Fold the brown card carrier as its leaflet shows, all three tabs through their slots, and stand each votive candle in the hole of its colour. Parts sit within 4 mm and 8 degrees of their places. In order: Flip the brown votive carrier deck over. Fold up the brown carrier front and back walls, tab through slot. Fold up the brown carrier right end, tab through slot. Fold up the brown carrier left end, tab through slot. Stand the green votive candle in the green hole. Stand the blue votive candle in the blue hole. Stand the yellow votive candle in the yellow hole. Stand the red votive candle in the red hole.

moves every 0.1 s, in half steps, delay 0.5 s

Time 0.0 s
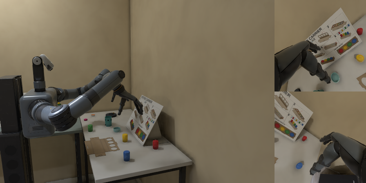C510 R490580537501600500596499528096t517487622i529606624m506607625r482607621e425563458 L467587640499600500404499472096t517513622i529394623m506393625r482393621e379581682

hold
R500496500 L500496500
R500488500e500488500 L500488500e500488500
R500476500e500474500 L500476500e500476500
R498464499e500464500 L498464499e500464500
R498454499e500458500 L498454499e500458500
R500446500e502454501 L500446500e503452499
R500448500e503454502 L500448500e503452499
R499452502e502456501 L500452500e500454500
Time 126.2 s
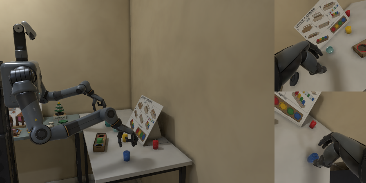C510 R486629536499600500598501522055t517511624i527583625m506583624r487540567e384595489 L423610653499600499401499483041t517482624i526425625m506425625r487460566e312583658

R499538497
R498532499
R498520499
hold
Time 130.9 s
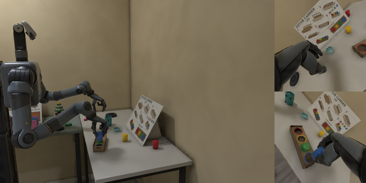C510 R439626568500600499576501565030t517523623i526569624m506570624r487542557e365598486 L423610653499600500401499483041t517482624i526425625m506425625r487460566e312583658

R503512499498500511500
R506524499498500522500
R508528498499500528500
R508530498497500527500
R506526499498500518500
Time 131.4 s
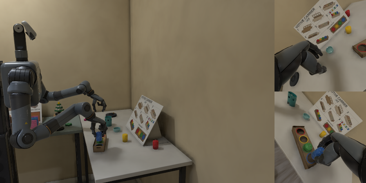C510 R438626568499600500576500565030t518522624i526569624m506569624r486543556e364598486 L423610652499600500401499483041t517482624i526425625m506425625r487460566e312583658

R503520499
R504510500
R507506500499500497500
R503506499501500487500
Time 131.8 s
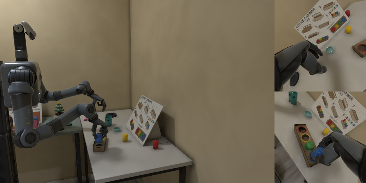C510 R439631568484599499575513565030t518522624i526569624m506569624r486543556e370598489 L423610652499600500401499483041t517482624i526425625m506425625r487460566e312583658

R491512499502500478500
R482516498503500473500
R482520498503500473500
R487524499502500482500t500517496
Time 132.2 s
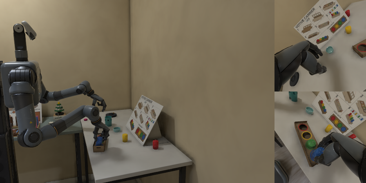C510 R440635568479598498574517565030t518522624i526569624m506569624r486543556e371598490 L423610652499600500401499483041t517482624i526425625m506425625r487460566e312583658

R493526500
hold
R502504501
hold
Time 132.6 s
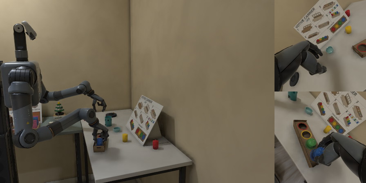C510 R439638568494600499575505566030t518522624i526569624m506569624r486543556e362598486 L423610652499600500401499483041t517482624i526425625m506425625r487460566e312583658

hold
R500502500t501508498i500496499m500496499 L533510471500514500500t500504500i500495500m500495500
Rt500499500i500499500m500499500 L567522441500526500500t500507500i501492500m500492500
Ri500501500m500501500 L581522426500530500500
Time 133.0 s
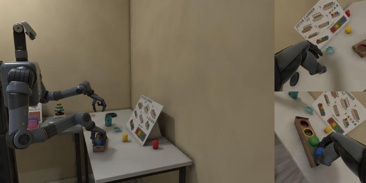C510 R438642568500600500576500566030t516522624i525569624m506569624r486543556e360598486 L423610652499600500401499483041t517482624i526425625m506425625r487460566e312583658

R501498498t500499500i500502500m500502500 L582518424500530500500
R501472498t500499500i500503500m500503500 L580514423500532500500
R504440498t500498500i500503500m500503500 L579512425498532499500
R515420491500502500500t500497500i500503500m500503500 L578510427498532499500
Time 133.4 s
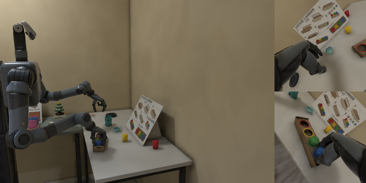C510 R438642568500600500576500566031t516522624i526569624m506570624r486543556e360598486 L427611649499600500401499490045t517484624i526423625m506422625r487460566e319584658

R526416481500504500500t500499500i500503500r500499504 L578512427499532497500
R544420471500506500500r500497506 L577516428499530497500
R558430461499508502500m500501500r500498507 L573520430498528499500
R571448453499510502500i500501500r500499506 L568528434498526499500
